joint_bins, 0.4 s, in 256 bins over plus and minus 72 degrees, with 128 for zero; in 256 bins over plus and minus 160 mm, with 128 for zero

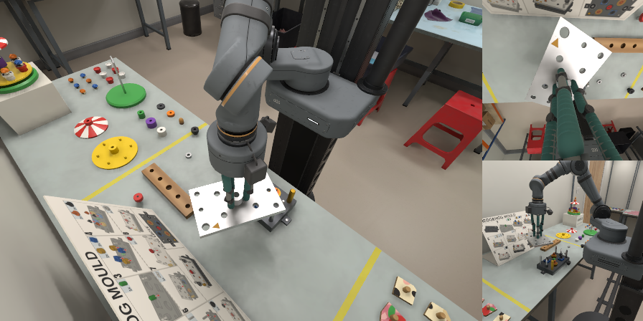R joints 44 -78 28 97 -17 65 -26, 483 107 182, 0 1 -100, 68 -73 -1, 30. Torso joints 767. Base. Camera 694 293 657, -48 -41 -78, -67 74 3

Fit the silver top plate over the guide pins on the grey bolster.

129 125 120 134 127 130 100 1 128 128 128 128
